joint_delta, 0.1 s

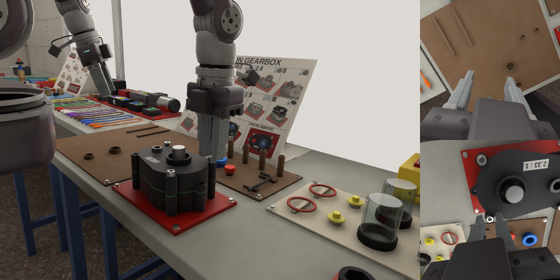R joints 9 13 33 109 2 25 165, 374 -237 985, -1 1 -100, -8 100 1, 21. L joints 9 -7 38 118 35 22 -77, 375 192 1047, 24 -17 -95, -59 -80 -1, 57. Torso joints 777. Base. Camera 13 -607 1168, 66 69 -30, 73 -69 3

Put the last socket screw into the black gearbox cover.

R485499481485494539400500 L500501500499500500500500 B500500500
